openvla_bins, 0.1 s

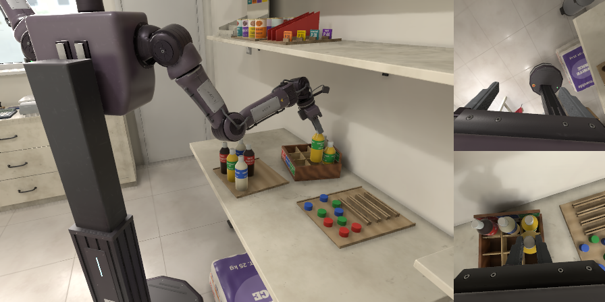R 382 -91 1175, 51 76 41, 9 42 -90, 21. L -562 -418 1276, 4 91 42, 96 8 -26, 110. Base. Camera 647, -4 -91 -42

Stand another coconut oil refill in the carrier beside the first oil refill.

127 131 130 128 128 128 0 128 128 128 128 128 128 255 128 128 128
